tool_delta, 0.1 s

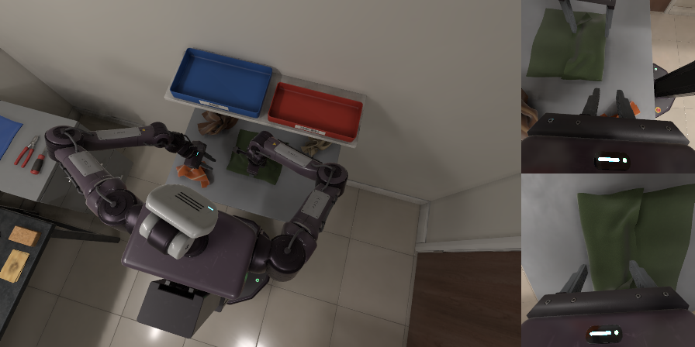R -26 1226 391, -6 100 7, 29 -5 96, 78. L -217 1178 387, 55 82 -16, -29 1 -96, 30. Base. Camera 2041, 0 96 28, 100 0 0

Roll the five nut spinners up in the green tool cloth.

R505497507502496500513 L495505495499500499500
